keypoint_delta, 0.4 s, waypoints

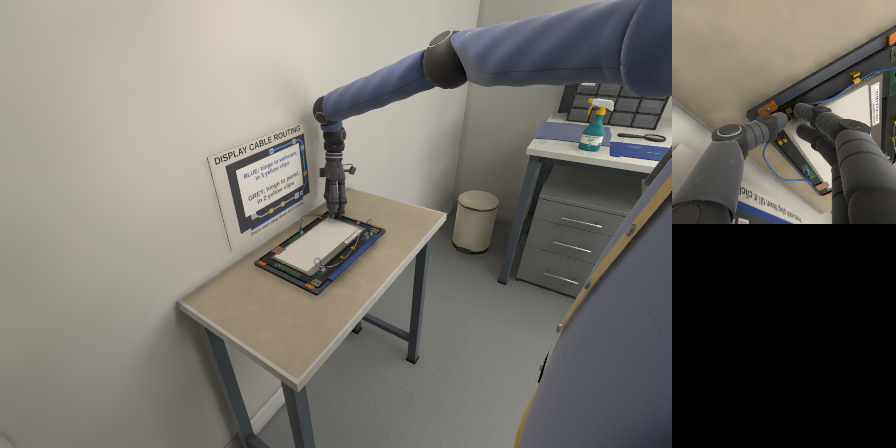R -43 613 1088, -8 97 -25, 38 -21 -90, 9, tips 0 -6 176, 15 22 179, -15 28 178. Base. Camera 1468, -3 52 85, 100 5 0

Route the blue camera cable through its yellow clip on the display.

R500506499497501508505496488t500488500i500498500m500500500 B500500500
